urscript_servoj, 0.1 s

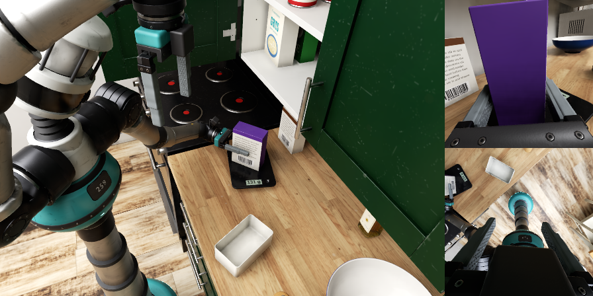R joints 163 -3 -122 56 -13 111 -128, 273 48 1547, 0 0 -100, 0 -100 0, 80. L joints -11 28 63 44 -61 80 -113, 267 549 1008, 100 -9 0, -9 -100 0, 63. Torso joints 438. Camera 525 -325 1862, -29 67 -69, 92 40 1
servoj([2.8452, -0.0596, -2.1377, 0.9798, -0.2329, 1.9373, -2.2370]) # right
rq_move(0) # right
servoj([-0.1899, 0.4913, 1.0945, 0.7720, -1.0686, 1.4019, -1.9802]) # left
rq_move(54) # left
set_torso([0.438])

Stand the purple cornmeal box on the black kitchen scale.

servoj([-0.1903, 0.4909, 1.0939, 0.7707, -1.0701, 1.4009, -1.9799]) # left
rq_move(0) # left
